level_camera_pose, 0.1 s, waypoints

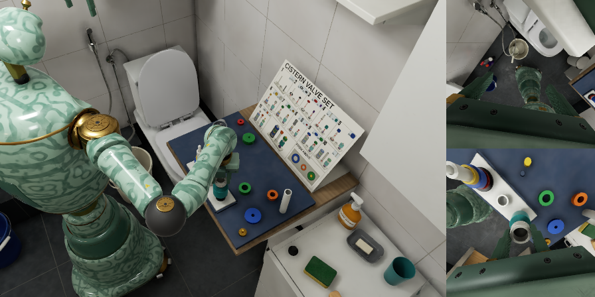R 0 974 625, 1 100 0, 100 -1 -2, 39. L -529 723 1227, 0 100 0, 87 0 -50, 110. Base. Camera 1115, 1 79 61, 100 -1 0
R500743406501600500600499498039 L368681557500600500587500450110 B500500500

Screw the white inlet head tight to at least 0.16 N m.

R500744406500600500565499424033
